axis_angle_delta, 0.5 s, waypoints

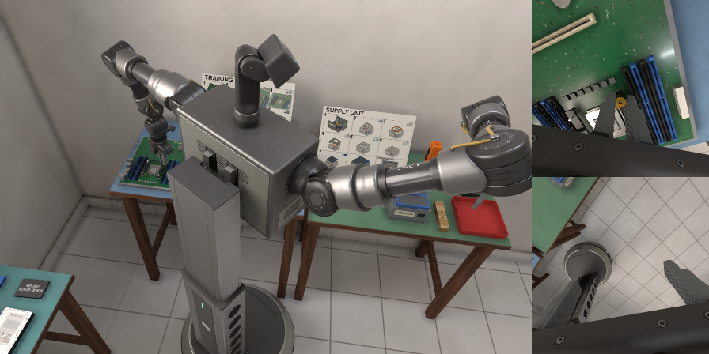R 400 -490 1321, 0 0 -100, 0 -100 0, 110. L 128 593 898, 0 0 -100, -2 -100 0, 13. Base. Camera -523 -547 2129, 53 44 -73, 67 -74 4

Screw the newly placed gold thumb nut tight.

right position: 0.0 0.1 0.1
left position: 0.0 0.0 0.1; rotation: 0.02 -0.02 1.00 0.9; gripper: 2.8
base: 0.0 0.0 0.0
